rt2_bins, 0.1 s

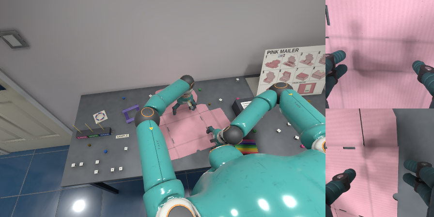R 300 -76 49, 33 0 -94, -94 1 -33, 71, tips 0 -45 146, 12 43 147, -12 43 147. L 525 -12 52, -1 1 -100, -1 100 1, 100, tips 0 59 146, 12 -58 146, -12 -58 146. Base. Camera 54 236 848, 55 -14 -83, -32 -95 -5

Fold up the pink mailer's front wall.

0 128 128 128 128 128 128 111 128 130 126 128 126 126 128 126 126 128 128 128 128 128 128 53 128 128 128 128 128 128 128 128 128 128 128 128
